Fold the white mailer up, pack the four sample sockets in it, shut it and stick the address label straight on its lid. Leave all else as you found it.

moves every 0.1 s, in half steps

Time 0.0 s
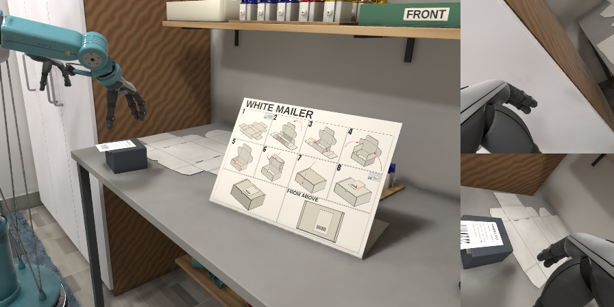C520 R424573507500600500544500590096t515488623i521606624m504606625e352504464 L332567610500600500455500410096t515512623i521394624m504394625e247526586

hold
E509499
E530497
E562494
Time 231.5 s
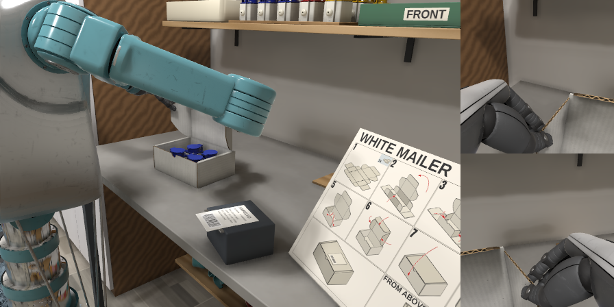C520 R495576518496572569599493514000t518539624i522554625m504548623e503542415 L451575560570572499491508401000t517461624i517447626m504451623e354529571

R442508524506536494500m501500500e466550596 L522514446507464493500t499480492i502517493m500500501e595562467
R445516519511530489500e461552579 L515520450511472486500t497480492m500502499e571582460
R448526510518518482500e458556548 L504530453518484479500t495481493e535592456
R453534499525508477500t495519492e456566510 L493536459524494473500e504592456
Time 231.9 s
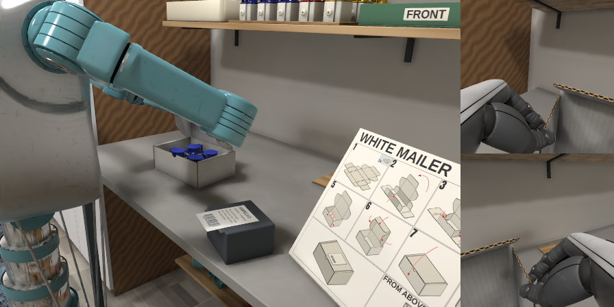C520 R487578519520565574598484488000t521539624i521557626m505549624e496553429 L452578553574564522515517403000t520461624i519444627m504452623e368543564

R459538490528498474500e453572479 L486542463527500473500t492481492e483588458
R465542487527492473500e455570461 L486544469527506473500e470580459
R467544487525488472500t493518493i499482493m499499500e456562453 L486546475528510474500e462570462
R473546487527486470500e457552452 L486546477528512474500t491481492e457564461
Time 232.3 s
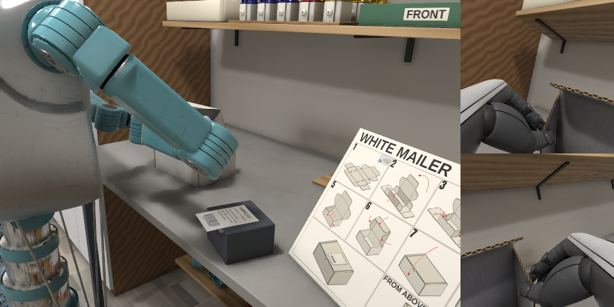C520 R482584515532544584593467481000t521540624i521558627m505549624e486567423 L448584548583543535521533408000t520461625i519444627m504452623e362560556

R476546487525484469500e465538462 L486546477530514476500e459556459
R477546489523484469500t492516493m500497498e473524479 L489548480531514477500e462552456
R480548492523486469500e477520497 L491550483531514477500t490481492e470548453
R483540494518488476500 L494540486524512482500e480536463
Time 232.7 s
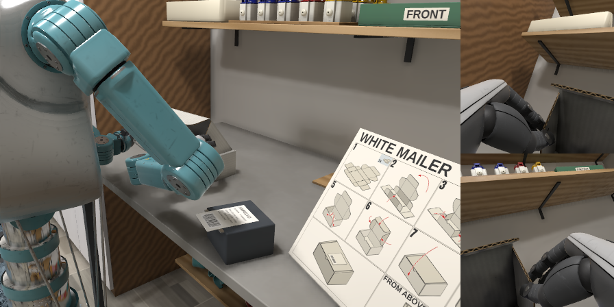C520 R480592511535520591584451478000t520540624i522558627m504548623e480574418 L444592546590520538524549416000t520461625i519444627m504452623e355571547

R486522503508490486500 L501522487e491518480
hold
Rt491517492
hold
Rt494513495i498487495 L506502491
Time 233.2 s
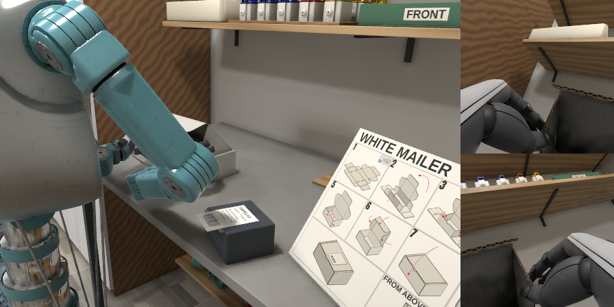C520 R479595510535513593582448476000t520539624i522558626m504548623e478575418 L444595546592514538525552419000t519461625i519444627m504451623e353574544

R493502507t497504499i499495499m500499500 L504502493501506504500
R496502504494494497500t500499500i500501500m500501500 L503502494e490502499
R500502500i501502500m500501500 L503502497504506504500e486504497
R503500500494496497500t500499500i501501500m500503500 L501502499t491482492i501520492m500502499
